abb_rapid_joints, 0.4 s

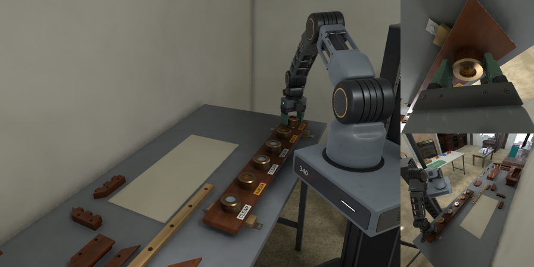R joints 108 57 83 1 40 165, -102 -498 866, 1 0 -100, -100 7 -1, 65. Torso joints 587. Base. Camera 705 584 1474, -29 -85 -45, -93 36 -6
MoveAbsJ [108.1,57.1,83.3,0.7,39.9,165.1], vmax, fine, tool0;
g_MoveTo 64.8;
Set_torso [586.8];
Set_base [0.0,0.0,0.0];

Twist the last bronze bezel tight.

MoveAbsJ [108.1,57.0,83.5,0.0,39.6,134.3], vmax, fine, tool0;
Set_base [-0.1,0.0,0.0];
